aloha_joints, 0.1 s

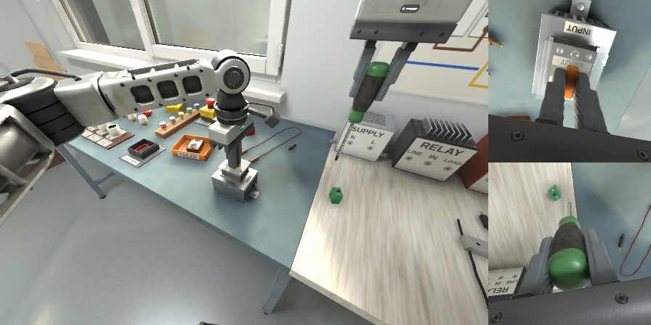R joints 134 32 -113 84 -54 97 64, 450 -169 288, 0 0 -100, 31 95 0, 29. L joints 91 25 -85 93 91 -95 -45, 452 69 101, 1 0 -100, -92 40 -1, 11. Torso joints 378. Base. Head 6 42. Camera 121 9 398, 74 8 -67, 11 -99 0
[1.593, 0.433, -1.479, 1.623, 1.594, -1.665, -0.786, 0.10, 2.340, 0.554, -1.970, 1.459, -0.948, 1.696, 1.121, 0.26, 0.378, 0.000, 0.000, 0.000, 0.108, 0.733]

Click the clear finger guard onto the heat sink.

[1.571, 0.435, -1.493, 1.622, 1.579, -1.647, -0.792, 0.00, 2.336, 0.548, -1.970, 1.444, -0.947, 1.701, 1.115, 0.17, 0.377, 0.000, 0.000, 0.000, 0.109, 0.733]
